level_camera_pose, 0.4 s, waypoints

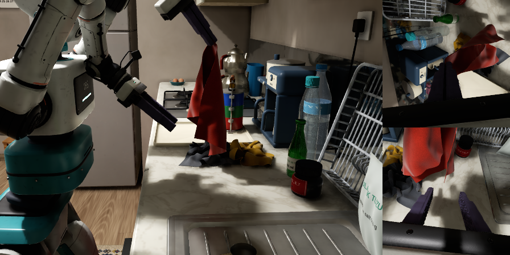R -55 276 953, 77 64 -5, -3 -4 -100, 56. L 53 47 989, 58 77 28, -69 64 -33, 2. Base. Camera 446, 0 29 96, 100 0 0
R486569488577564495497496400056 L513512497558577528431564467002 B500500500

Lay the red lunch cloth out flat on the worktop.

R488568492580558484481500402056 L517512495557577530433564464000
